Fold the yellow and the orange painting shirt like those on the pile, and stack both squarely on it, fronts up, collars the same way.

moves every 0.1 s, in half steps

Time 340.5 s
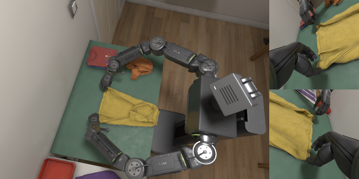C570 R469771351500600500445500416028t513519604i517560605m503560605r490560602l477562592e547701390 L456771289500600501519501402028t513481604i517440605m503441605r489440602l477438592e516707223

R501506499501498501500 L504506502500502500500
R503512497 L504512504
R504518496500496500500 L505518506500504500500
R503524494500496500500 L505522506
R505526493500496500500 L505526506500504500500
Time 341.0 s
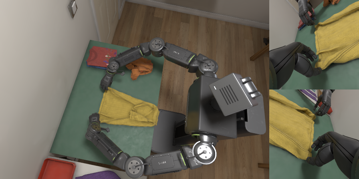C570 R469774351500600500447500415028t513519604i517560605m503560605r490560602l477562592e547703388 L456774290500600501517501402028t513481604i517440605m503441605r489440602l477438592e516709225

R503524494 L505526506
R504524496500498500500 L506524503499504501500e499508523
R503522497 L504522502499502501500
R503520497 L503520500
R503518497 L503520500
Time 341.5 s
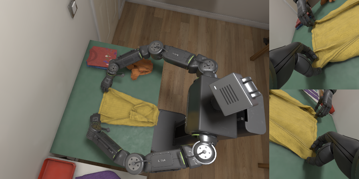C570 R470779350500600500448500414028t513519604i517560605m503560605r490560602l477562592e546707386 L457779291500600500515500401028t513481604i517440605m503441605r489440602l477438592e516711228

R501516499 L503518500
R501512499 L504514499
R503510497 L503510500
hold
L503502500
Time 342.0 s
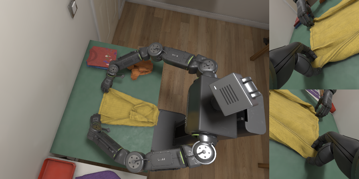C570 R469782350500600500448500414028t513519604i517560605m503560605r490560602l477562592e546709384 L457782291500600500515500401028t513481604i517440605m503441605r489440602l477438592e516713230

hold
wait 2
Rt500505500i500496500m500495500r500495500l500495500 Lt500495500i500505500m500505500r500505500l500505500
hold
Ri500495500m500495500r500494500l500495500 Li500505500l500505500
Rt500504500i500495500m500495500r500494500l500495500 Lt500496500i500505500m500505500r500505500l500505500
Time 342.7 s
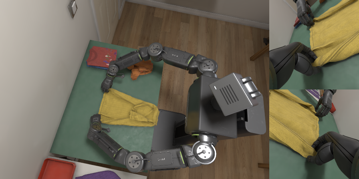C570 R469782350500600500448500415019t513523604i517556605m503555605r490555602l477557592e546709384 L457783291500600500515500401019t513477604i517445605m503445605r489444602l477443592e516713230

Rt500504500m500495500r500494500l500495500 Li500505500l500505500
R503498500t500504500i500495500m500494500r500494500l500495500 Lt500497500i500505500m500505500r500505500l500505500
Rt500504500i500495500m500494500r500494500l500495500 Lt500496500i500506500m500505500r500505500l500505500
Rt500504500i500495500m500494500r500494500l500495500 Lt500496500i500506500m500505500r500505500l500505500
Rt500505500i500495500m500494500r500494500l500495500 Lt500496500i500506500m500505500r500505500l500505500
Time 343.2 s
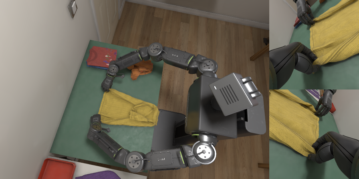C570 R469782350500600500448500415006t513529605i517549605m503547606r489546603l477549592e546709384 L457783291500600500515500401007t513472604i517452606m503452605r489451602l477451592e516713230

Rt500505500i500495500m500494500r500494500l500494500 Lt500496500i500506499m500505500r500505500l500505500
Rt500505500i500495500m500494500r500494499l500494500 Lt500495500i500507499m500505500r500505500l500505500
Rt500506499i500494499m500494499l500494500 Lt500494500m500505500r500505500l500505500
Rt500507500i500494499 Lt500493500i500506499m500505500r500505500l500505500
Rt500505499i500494498r500499500 Lt500492498i500504499m500502499r501505500
